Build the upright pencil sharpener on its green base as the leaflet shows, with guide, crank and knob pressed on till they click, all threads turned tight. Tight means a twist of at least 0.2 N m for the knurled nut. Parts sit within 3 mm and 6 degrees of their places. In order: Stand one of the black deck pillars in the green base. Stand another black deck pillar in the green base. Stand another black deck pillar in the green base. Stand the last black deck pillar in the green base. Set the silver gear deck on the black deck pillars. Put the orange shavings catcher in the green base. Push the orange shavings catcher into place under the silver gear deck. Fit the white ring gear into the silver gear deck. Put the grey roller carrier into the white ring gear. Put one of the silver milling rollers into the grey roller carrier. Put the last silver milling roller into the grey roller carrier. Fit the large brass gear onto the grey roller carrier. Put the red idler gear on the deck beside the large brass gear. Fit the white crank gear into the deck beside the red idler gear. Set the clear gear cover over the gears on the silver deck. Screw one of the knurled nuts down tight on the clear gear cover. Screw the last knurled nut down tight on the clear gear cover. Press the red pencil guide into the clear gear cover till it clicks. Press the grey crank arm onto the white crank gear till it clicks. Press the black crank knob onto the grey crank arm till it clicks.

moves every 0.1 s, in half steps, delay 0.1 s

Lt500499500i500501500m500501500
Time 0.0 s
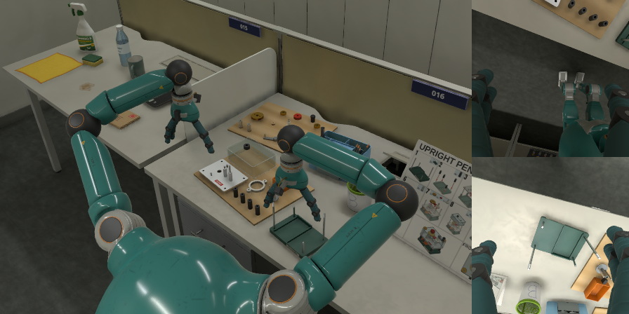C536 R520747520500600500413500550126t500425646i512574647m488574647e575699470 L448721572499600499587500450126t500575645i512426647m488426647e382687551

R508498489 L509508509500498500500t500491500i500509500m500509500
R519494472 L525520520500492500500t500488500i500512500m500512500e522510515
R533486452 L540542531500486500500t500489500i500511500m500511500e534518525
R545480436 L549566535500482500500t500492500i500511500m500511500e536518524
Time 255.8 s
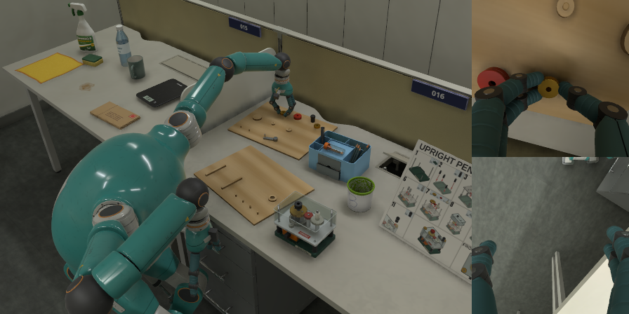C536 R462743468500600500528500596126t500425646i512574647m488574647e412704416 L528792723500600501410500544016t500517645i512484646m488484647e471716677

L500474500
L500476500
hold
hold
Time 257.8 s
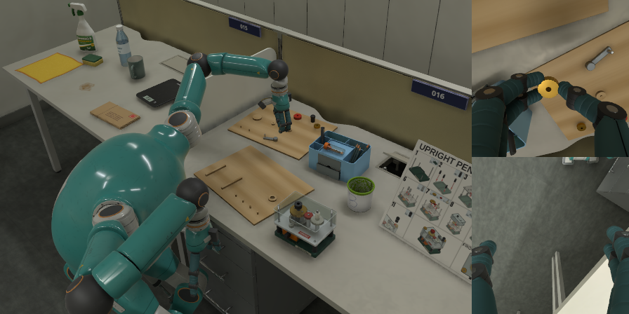C536 R462743468500600500528500596126t500425646i512574647m488574647e412704416 L522767656503600501469500595015t500516645i512485646m488484647e451713682

L491480392498540501500e547496489
L491480391498540501500e556496485
L491480391499540498500e561494481
L489482391499540498500
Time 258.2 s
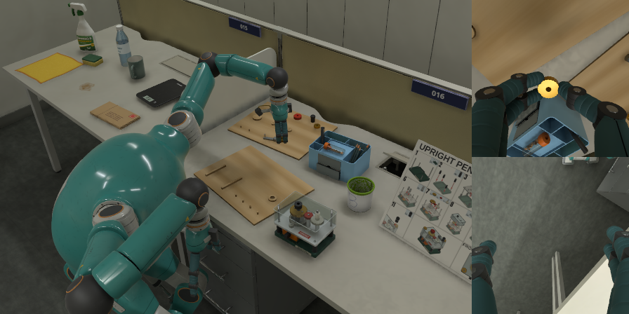C536 R462743468500600500528500596126t500425646i512574647m488574647e412704416 L520762629503600500502500600015t500516645i512485646m488484647e462711680

L489482393498542501500
L491486392498542501500
L491486391498540501500
L491488391498540501500
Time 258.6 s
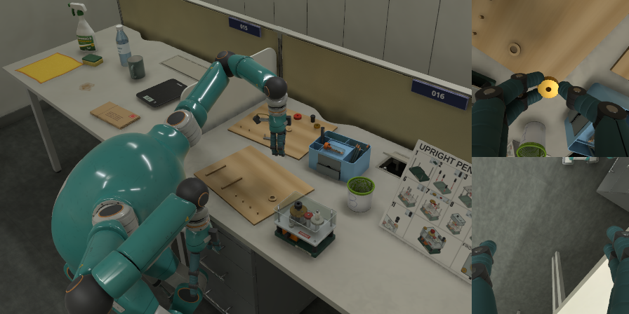C536 R462743468500600500528500596126t500425646i512574647m488574647e412704416 L518758606503600499533500594015t500516645i512485646m488484647e477708673

L491490391498540499500
L491492391498540499500
L491494391498540501500e568480421
L491498391498542501500e562478415
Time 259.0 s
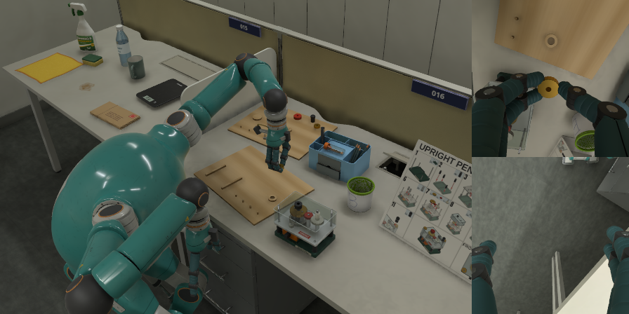C536 R462743468500600500528500596126t500425646i512574647m488574647e412704416 L516756582503600497560501580015t500516645i512485646m488484647e494705658

L489502391498540499500
L489510393498538499500
L491516401498532501500
L493520421498522501500
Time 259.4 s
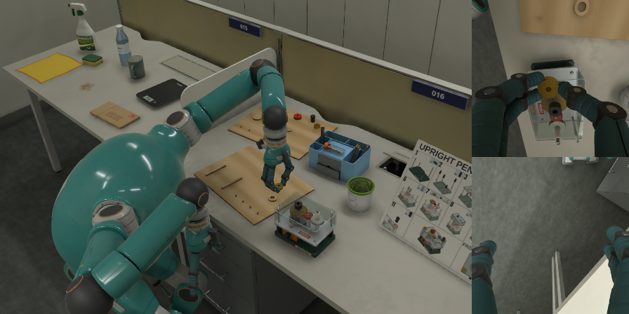C536 R462743468500600500529500596126t500425646i512574647m488574647e412704416 L514757562502600496579501562015t500516645i512485646m488484647e507702638

L495522445
L496514472
hold
hold
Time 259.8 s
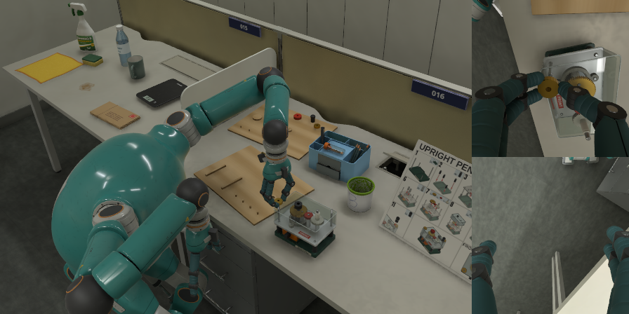C536 R462743468500600500528500596126t500425646i512574647m488574647e412704416 L513761549501600495584501554015t500516645i512485646m488484647e513703626

L500500500499502498500
L500500500
hold
hold
L501504502501500502500
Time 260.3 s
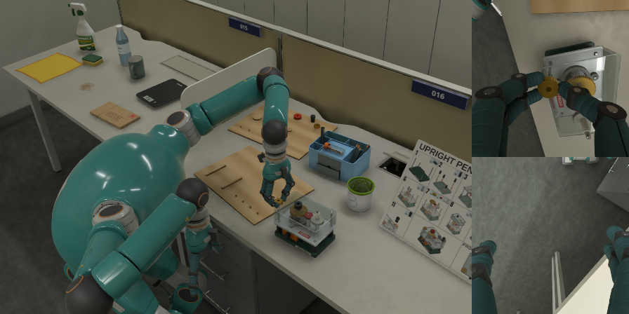C536 R462743468500600500528500596126t500425646i512574647m488574647e412704416 L513761549502600495585501553015t500516645i512485646m488484647e513703626

L501506504
L501506504m500510496
L501506502
hold
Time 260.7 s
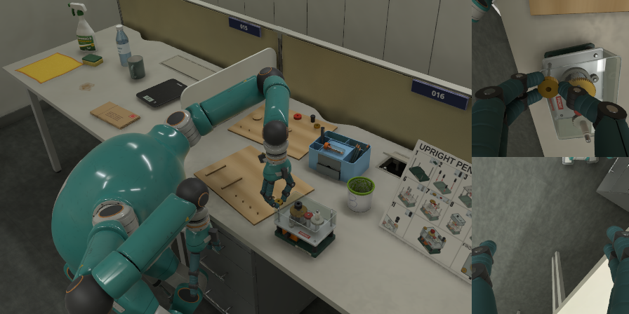C536 R462743468500600500528500596126t500425646i512574647m488574647e412704416 L513762549501600495585501553015t500516645i512485646m488484647e513704627

L500504500
L500504500
L500504500
L500504500
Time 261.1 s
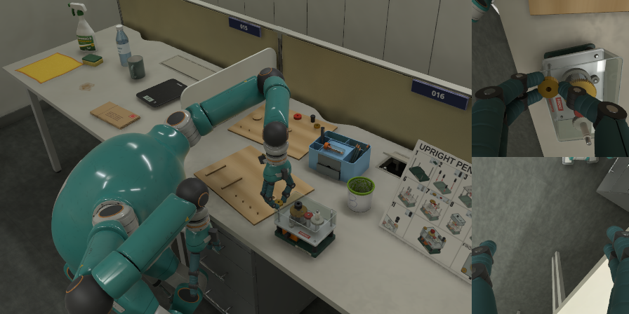C536 R462743468500600500528500596126t500425646i512574647m488574647e412704416 L513763549501600495585501553015t500517645i512485646m488484646e513704627

L500506500
L500508500
L500508500
L500510500
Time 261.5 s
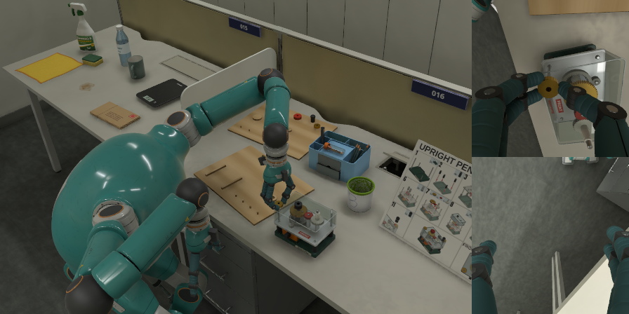C536 R462743468500600500528500596126t500425646i512574647m488574647e412704416 L513764549501600495585501553015t500517645i512485646m488484646e513705627

L500510500
hold
hold
L500504500500534500500t500488495i500510496m500512495e501502502
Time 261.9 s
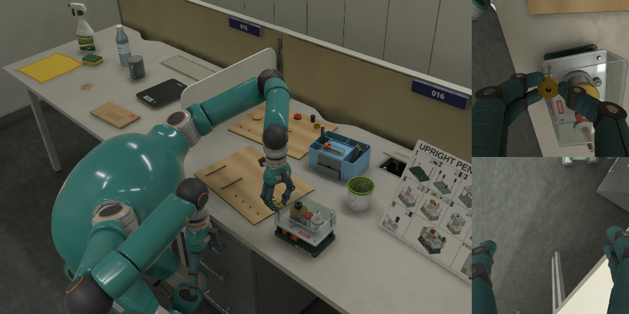C536 R462743468500600500528500596126t500425646i512574647m488574647e412704416 L513765549502600495585501553015t500516645i512485646m488484646e513705627

L502504499500572500500t500487495m500513495
L502504499500596500500
L502504499500608500500
L502502499499612498500e505512495
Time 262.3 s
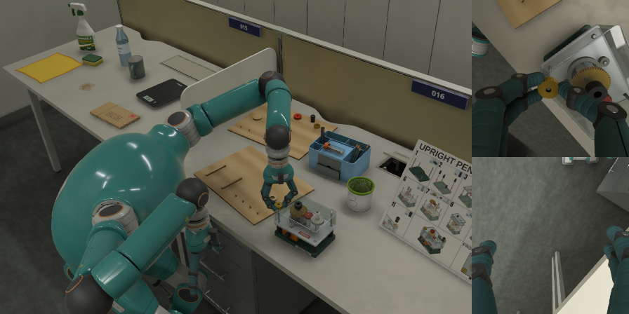C536 R462743468500600500528500596126t500425646i512574647m488574647e412704416 L513765549498600495600502502015t500516645i512485646m488484646e514707627

L499502498499614498500
L499502498501614498500
L500504500501614498500
L500504500500614500500e506512486
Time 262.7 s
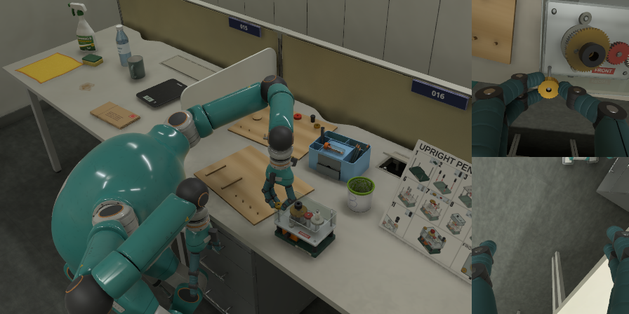C536 R462743468500600500528500596126t500425646i512574647m488574647e412704416 L513765548495600497568501426015t500516645i512485646m488484646e515710625

L500502500500614500500
L498502501499614498500
L498502501501614498500
L498504501501614498500
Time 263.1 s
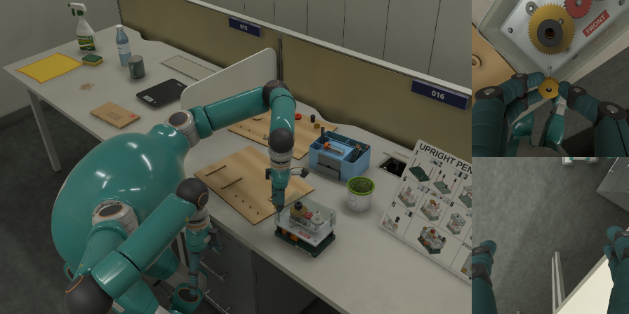C536 R462743468500600500528500596126t500425646i512574647m488574647e412704416 L513765548495600501489501401015t500517645i512485646m488485646e517713622

L498502501500614500500e504510491
L498502501500614500500
L499502502501612498500
L499502502499612498500
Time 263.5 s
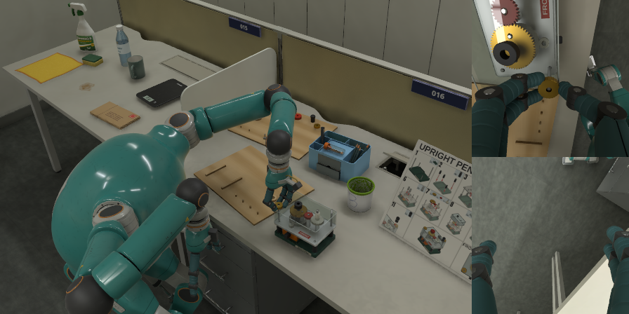C536 R462743468500600500529500596126t500425646i512574647m488574647e412704416 L513765548498600505418501442015t500517645i512485646m488485646e518716620

L499502502500614500500e501508498
L499502502499614498500
L499502502499614498500
L499502504501612498500
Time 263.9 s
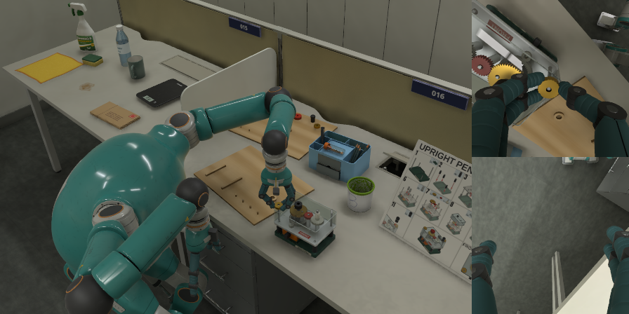C536 R462743468500600500528500596126t500425646i512574647m488574647e412704416 L512765549502600504403501523015t500517645i512485646m488485646e518718619

L501502504501612498500e500508506
L501502502500614500500
L501500502500612500500
L501500502499602498500
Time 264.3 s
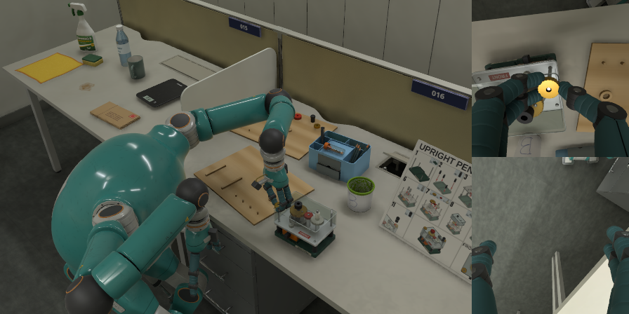C536 R462743468500600500528500596126t500425646i512574647m488574647e412704416 L512765549505600502443501582015t500516645i512485646m488485646e518721621

L501502502499586498500e498506509
L501500502500550500500
L500500500500518500500
hold
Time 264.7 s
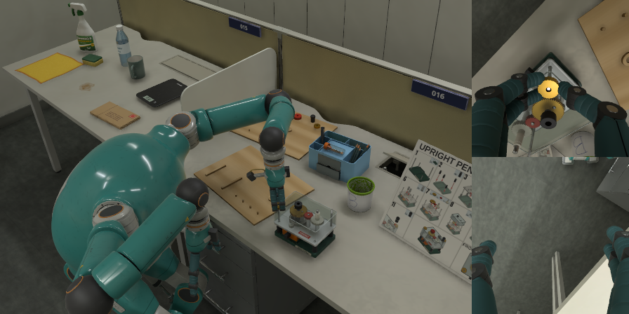C536 R462743468500600500529500596126t500425646i512574647m488574647e412704416 L513765549505600498501501600015t500516645i512485646m488484646e518722623

hold
Lt500489496i500507498m500509497
Lt500496499i500502499m500503499
Lt500501500i500499500m500499500
Lt500502500i500498500m500498500
L500502500t500503500i500497500m500497500
Lt500504500i500496500m500496500
Lt500506500i500494500m500494500
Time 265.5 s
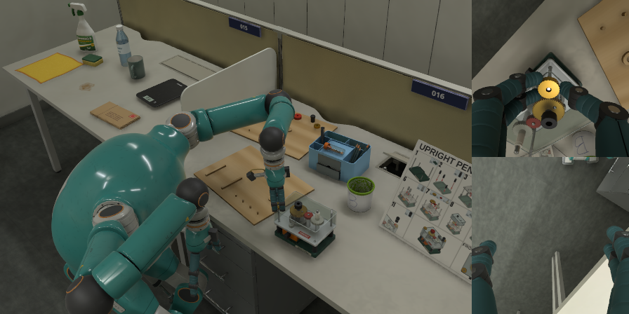C536 R462743468500600500528500596126t500425646i512574647m488574647e412704416 L513765549505600498501502600019t500519645i512483646m488482647e518722623

Lm500496500
hold
Lt500501500
L500500500500494500500
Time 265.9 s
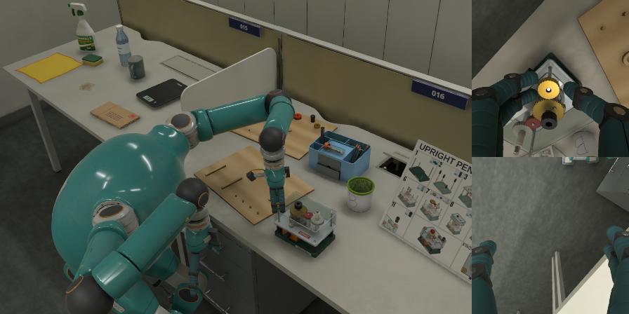C536 R462743468500600500528500596126t500425646i512574647m488574647e412704416 L512766549505600498501502600030t500525645i512477646m488477647e518722623

L500500500500466500500
L500500500500432500500
L499498498501408502500
L499498498501396502500e501484487
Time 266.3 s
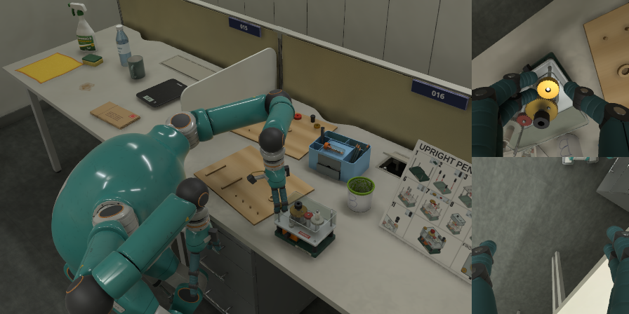C536 R462743468500600500528500596126t500425646i512574647m488574647e412704416 L513766549505600500476502597031t500525645i512477646m488477647e518722622

L499500498501390502500
L499500498500388500500
L501500498500388500500e498484494
L501500498501390502500
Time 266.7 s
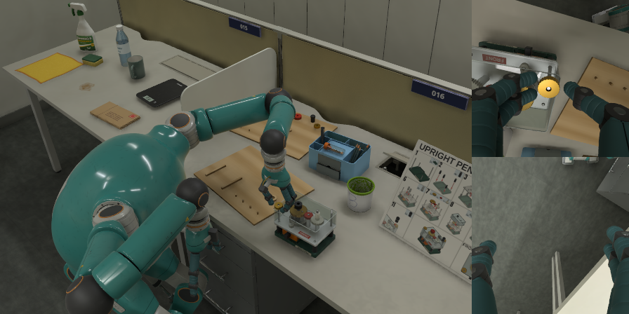C536 R462743468500600500528500596126t500425646i512574647m488574647e412704416 L512765549504600503419501559031t500525645i512477646m488477647e519719620

L501500498499390502500
L501500498500390500500
L502498499500388500500e497486503
L502498499500388500500
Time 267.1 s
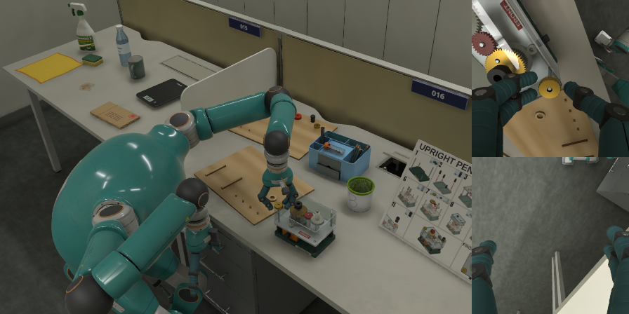C536 R462743468500600500528500596126t500425646i512574647m488574647e412704416 L513765548500600505405501470031t500525645i512477646m488477647e518717619

L502500499501390502500
L502500501499390502500
L502500501500388500500e494482514
L502498501500388500500
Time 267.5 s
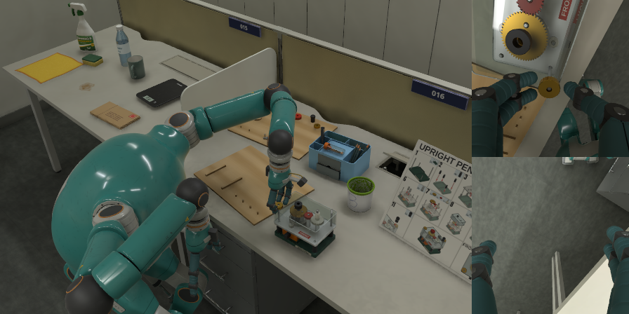C536 R462743468500600500529500596126t500425646i512574647m488574647e412704416 L513765548495600503458501409031t500525645i512477646m488477647e518715621

L502498499500390500500
L502500501501390502500
L501500502499390502500e492486517
L501500502499390502500
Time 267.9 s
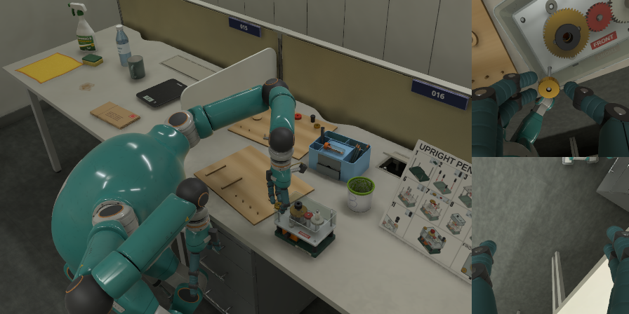C536 R462743468500600500528500596126t500425646i512574647m488574647e412704416 L513765548495600500539502408031t500525645i512477646m488477647e516712623

L499498502501390502500
L499498502501388502500
L501500502500388500500e492480508
L501500502501390502500
